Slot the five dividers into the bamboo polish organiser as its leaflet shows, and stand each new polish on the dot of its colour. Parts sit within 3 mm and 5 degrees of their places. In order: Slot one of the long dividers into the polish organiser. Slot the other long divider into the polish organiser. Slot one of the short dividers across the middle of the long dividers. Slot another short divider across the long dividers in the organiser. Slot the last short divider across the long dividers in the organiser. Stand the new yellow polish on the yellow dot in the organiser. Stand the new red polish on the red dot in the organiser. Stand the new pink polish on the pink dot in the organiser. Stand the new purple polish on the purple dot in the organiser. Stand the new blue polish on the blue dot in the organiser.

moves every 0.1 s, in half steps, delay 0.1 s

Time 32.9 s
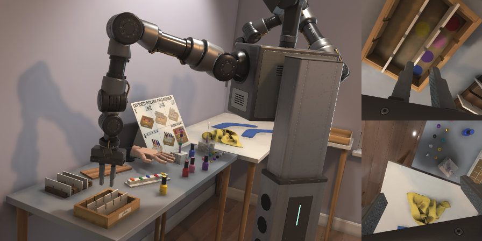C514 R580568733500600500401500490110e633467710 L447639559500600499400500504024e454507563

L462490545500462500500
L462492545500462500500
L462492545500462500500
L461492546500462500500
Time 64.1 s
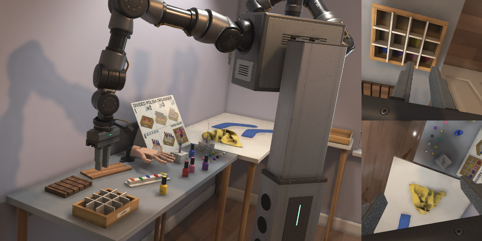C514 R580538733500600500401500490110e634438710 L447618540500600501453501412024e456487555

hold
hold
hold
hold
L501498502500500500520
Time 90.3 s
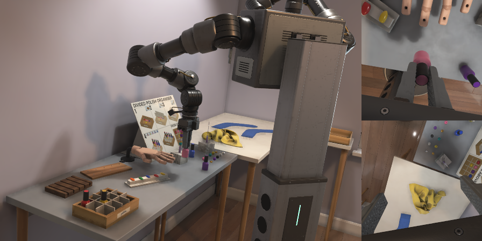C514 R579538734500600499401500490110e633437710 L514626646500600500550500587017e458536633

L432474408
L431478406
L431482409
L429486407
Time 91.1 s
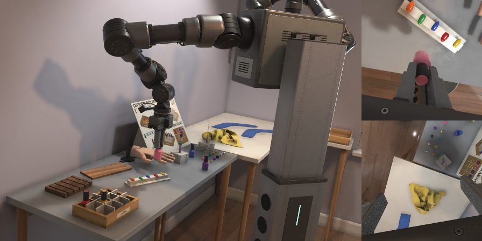C514 R579538733500600500401500490110e633437710 L485619608500600500549500587017e448511574

L428496406
L428498406e530432420
L429498407e531442433
L429500407e530452446
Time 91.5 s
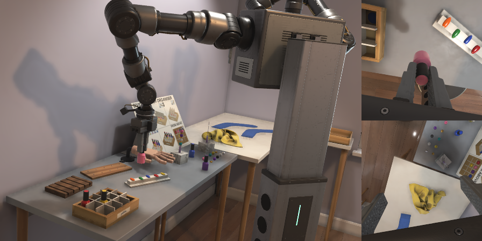C514 R579538734500600499401500490110e633437710 L471619589500600500549500587017e454497557

L429502407e525460458
L429504407e522472467
L429504407
L429508407
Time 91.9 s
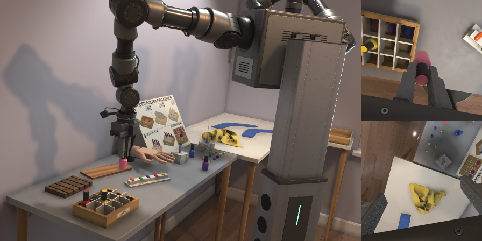C514 R580538734500600499401500490110e633437710 L456620570500600500549500587017e459490550

L432512411
L439516418
L447518432
L465522456
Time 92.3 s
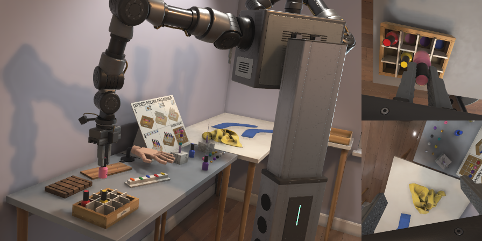C514 R579538733500600500401500490110e633437710 L443623553500600500550500587017e458492551

L482526476
L495518492
hold
hold
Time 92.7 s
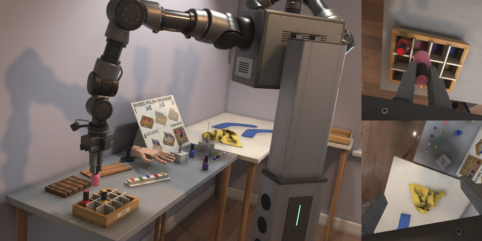C514 R579538734500600500401500490110e633437710 L440626550500600500549500587017e456495553

hold
hold
L500514500
L499530498501500502500e483530532
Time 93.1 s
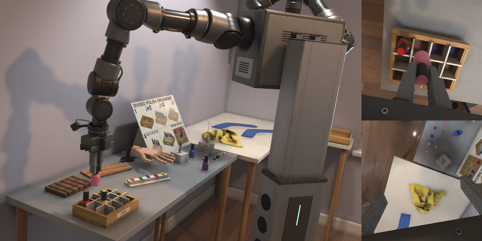C514 R580538733500600500401500490110e633437710 L440627550500600500549500587017e456496554

R500500500 L500542500e477542543
L502546499e479548542
L501548502
L500546500
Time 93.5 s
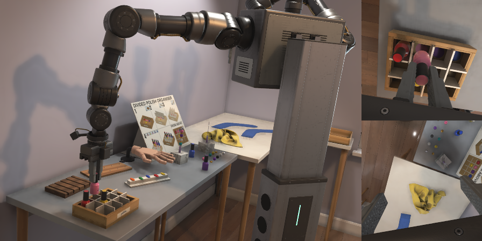C514 R579538734500600500401500490110e633437710 L440637550500600500549500587017e452506562

L500542500
L502538499
L502530499e501536509
L500522500
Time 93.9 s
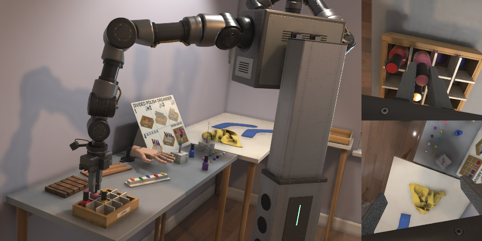C514 R579538733500600500401500490110e634437710 L440645550500600500549500587017e451515567

L499512498
L501508502
hold
L500502500500500500512
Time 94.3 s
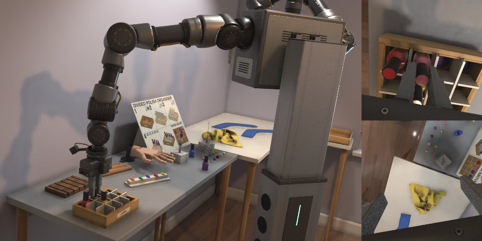C514 R580538733500600500401500490110e634437710 L440647550499600500549500587017e451517567

hold
hold
hold
hold
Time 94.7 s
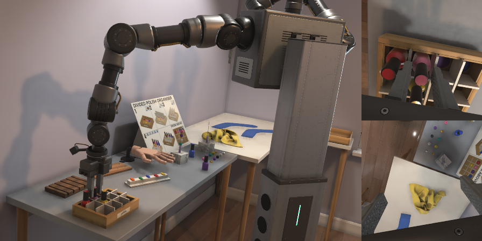C514 R579538733500600500401500490110e634437710 L440647550499600500549500587029e451518568

hold
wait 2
L501480502
L501462502
L506454506500506500500
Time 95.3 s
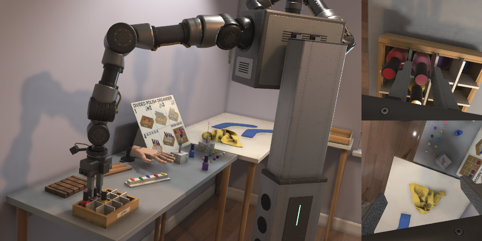C514 R579538734500600500401500490110e634437710 L440645550499600500549500587029e451513566

L514456515500512500500
L534464538500522500500
L552472564500528500515
L566480581500532500500
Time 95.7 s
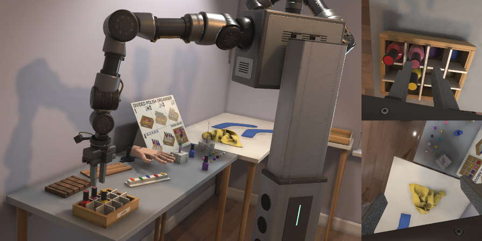C514 R580538733500600500401500490110e633437710 L445636555499600500559500581029e452503562

L570484588500532500500
L573488589499530498500
L574490591499530498500
L574492591500530500500
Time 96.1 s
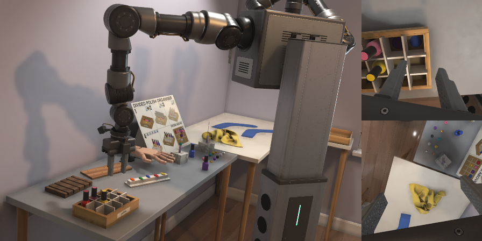C514 R580538733500600500401500490110e633437710 L459633573499600500575501566044e452502562

L573492589502528499500
L574492591502528499500
L575494592500528500500
L575496592500526500500
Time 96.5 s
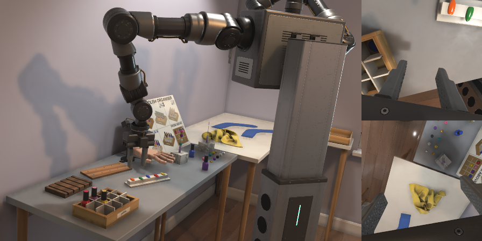C514 R579538733500600500401500490110e633437710 L475632591499600501587500549044e450509568

L575496592499526498500
L573496589499528498500
L574496591500528500500
L574496591500526500500
